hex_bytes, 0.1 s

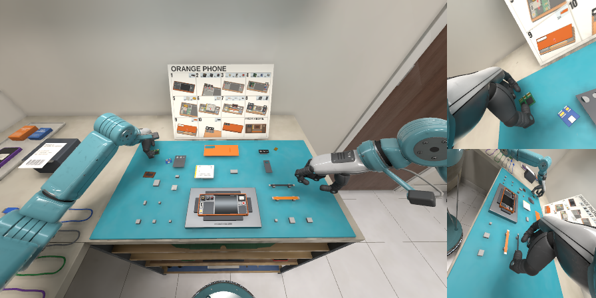R 243 371 218, 0 100 0, -91 0 41, 14, tips 18 27 106, 18 67 108, 6 43 74. L -281 448 426, 9 100 2, 28 -1 -96, 21, tips 17 -22 107, 16 -72 108, 6 -43 74. Base. Head 0 46. Camera 466, 0 72 70, 100 0 0

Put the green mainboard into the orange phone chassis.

800800800800800800DA98008008008008008008008008007FE800821800800800C7A800800800800800800800800800800800800800800
